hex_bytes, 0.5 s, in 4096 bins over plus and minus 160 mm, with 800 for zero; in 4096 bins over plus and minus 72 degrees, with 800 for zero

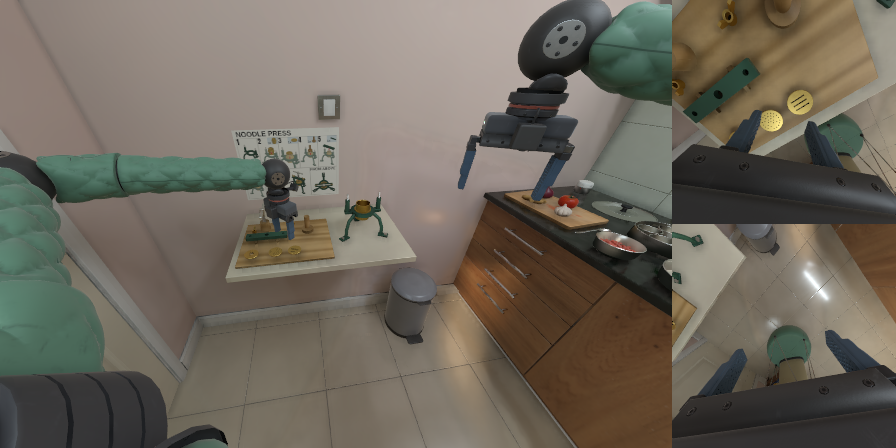R 301 171 384, 0 100 0, 91 0 -41, 110. L -179 448 629, 0 100 0, 78 0 -63, 61. Camera 534, 0 55 83, 100 0 0

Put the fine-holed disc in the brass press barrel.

8048048048008008000006627479E97FC80D818712
